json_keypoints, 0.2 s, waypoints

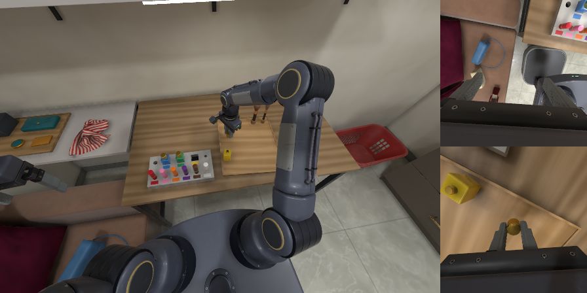R 530 -182 68, 0 0 -100, 92 38 0, 24. L 271 384 322, 0 0 -100, 0 -100 0, 110. Camera 42 -16 704, 55 -14 -83, -24 -97 0
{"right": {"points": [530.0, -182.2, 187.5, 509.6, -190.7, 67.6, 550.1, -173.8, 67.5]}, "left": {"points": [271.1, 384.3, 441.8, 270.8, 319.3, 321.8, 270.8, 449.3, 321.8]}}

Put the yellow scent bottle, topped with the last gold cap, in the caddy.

{"right": {"points": [502.3, -172.5, 203.9, 495.4, -180.2, 83.9, 508.7, -165.3, 83.9]}, "left": {"points": [271.2, 384.2, 441.8, 271.0, 319.3, 321.7, 271.0, 449.3, 321.8]}}
